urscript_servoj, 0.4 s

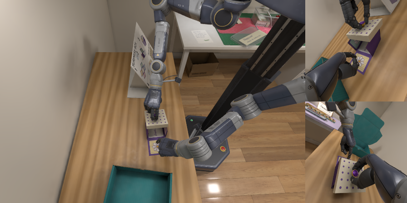R joints 71 78 -134 101 -8 -2 82, 432 -194 109, 13 22 -97, 79 57 24, 19, tips 15 29 124, 23 63 125, 6 63 125, -10 43 56, -22 41 51. L joints -51 35 53 66 3 -76 -66, 489 -35 50, -6 7 -100, -39 92 9, 0, tips 33 -78 95, 29 -110 121, 5 -41 64, -10 -38 59, -22 -38 54. Torso joints 669. Base. Camera 724 73 788, -40 -41 -82, -76 65 5
servoj([1.2389, 1.3650, -2.3324, 1.7683, -0.1428, -0.0300, 1.4263]) # right
rq_move(205) # right
set_thumb([0.015, 0.029, 0.124]) # right
set_index([0.023, 0.063, 0.125]) # right
set_middle([0.006, 0.063, 0.125]) # right
set_ring([-0.010, 0.043, 0.056]) # right
set_little([-0.022, 0.041, 0.051]) # right
servoj([-0.8844, 0.6029, 0.9174, 1.1473, 0.0542, -1.3211, -1.1545]) # left
rq_move(255) # left
set_thumb([0.033, -0.078, 0.095]) # left
set_index([0.029, -0.110, 0.121]) # left
set_middle([0.005, -0.041, 0.064]) # left
set_ring([-0.010, -0.038, 0.059]) # left
set_little([-0.022, -0.038, 0.054]) # left
set_torso([0.669])
set_base([0.000, 0.000, 0.0000])

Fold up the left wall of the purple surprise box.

servoj([1.2323, 1.3534, -2.3376, 1.7530, -0.1449, -0.0310, 1.4230]) # right
rq_move(244) # right
set_thumb([0.016, 0.042, 0.120]) # right
set_index([0.023, 0.056, 0.123]) # right
set_middle([0.006, 0.057, 0.123]) # right
set_little([-0.021, 0.041, 0.051]) # right
servoj([-0.8839, 0.6313, 0.9043, 1.1811, -0.1350, -1.3557, -0.8832]) # left
set_index([0.029, -0.110, 0.122]) # left
set_middle([0.006, -0.040, 0.065]) # left
set_base([0.000, 0.000, 0.0002])
